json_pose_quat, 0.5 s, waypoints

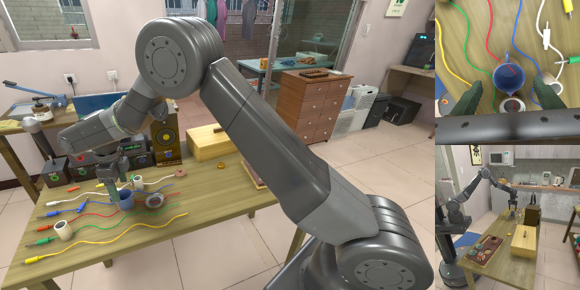R 647 269 89, 0 0 -100, 84 -54 0, 77. Base. Camera 71 342 574, 65 -54 -54, -63 -77 1
{"arm": {"position": [0.647, 0.269, 0.089], "rotation": [0.002, 0.876, 0.481, 0.000], "gripper": 0.077}, "base": [0.000, 0.000, 0.000]}

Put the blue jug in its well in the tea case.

{"arm": {"position": [0.647, 0.267, 0.044], "rotation": [0.003, 0.879, 0.478, -0.001]}}
